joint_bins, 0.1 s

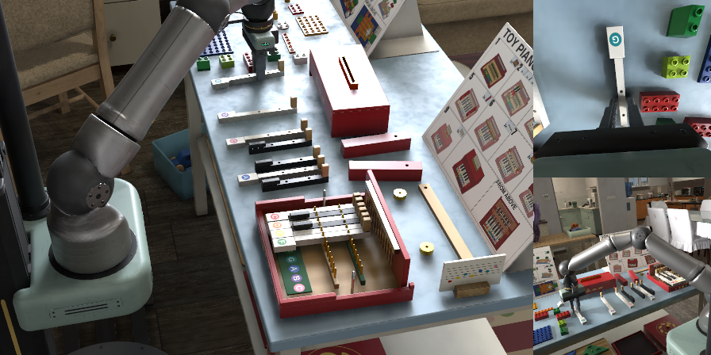R joints -32 52 32 69 -27 66 59, 466 489 19, 0 1 -100, -9 100 1, 18. Torso joints 355. Base. Camera 122 -1170 1059, 17 76 -63, 98 -22 -1

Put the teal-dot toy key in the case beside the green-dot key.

128 128 128 128 128 128 128 0 128 128 128 128
